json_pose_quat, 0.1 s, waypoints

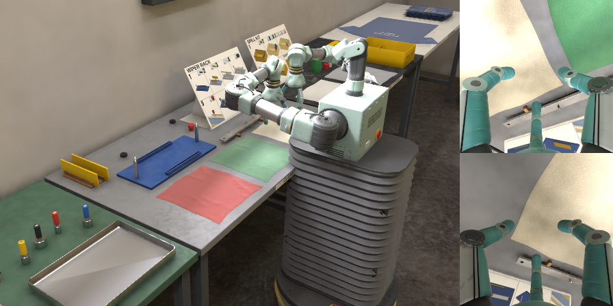R 406 -270 902, -1 0 -100, 0 100 0, 76, tips 0 -46 146, 40 23 146, -40 23 146. L 407 -62 901, 0 1 -100, -1 100 1, 76, tips 0 46 146, 40 -23 146, -40 -23 146. Base. Camera -587 1720 1822, 50 -73 -48, -83 -56 0
{"right": {"position": [0.406, -0.270, 0.902], "rotation": [0.003, -0.002, -1.000, -0.002], "gripper": 0.076, "thumb": [0.000, -0.046, 0.146], "index": [0.040, 0.023, 0.146], "middle": [-0.040, 0.023, 0.146]}, "left": {"position": [0.407, -0.062, 0.901], "rotation": [0.000, 0.003, -1.000, -0.003], "gripper": 0.076, "thumb": [0.000, 0.046, 0.146], "index": [0.040, -0.023, 0.146], "middle": [-0.040, -0.023, 0.146]}, "base": [0.000, 0.000, 0.000]}

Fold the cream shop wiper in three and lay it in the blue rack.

{"right": {"position": [0.406, -0.270, 0.872], "rotation": [0.004, 0.003, -1.000, 0.000], "gripper": 0.075}, "left": {"position": [0.407, -0.062, 0.871], "rotation": [0.003, 0.003, -1.000, -0.004], "thumb": [0.000, 0.046, 0.147]}, "base": [0.000, -0.001, 0.000]}
